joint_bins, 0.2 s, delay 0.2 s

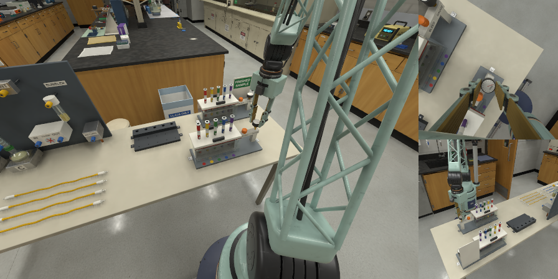R joints 39 22 123 1 35 -142, 492 -370 166, 0 1 -100, -98 -22 0, 42. Torso joints 11. Base. Camera 50 170 682, 61 -35 -71, -50 -87 0

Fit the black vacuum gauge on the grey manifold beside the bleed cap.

127 129 128 126 127 129 48 128 128 128 128
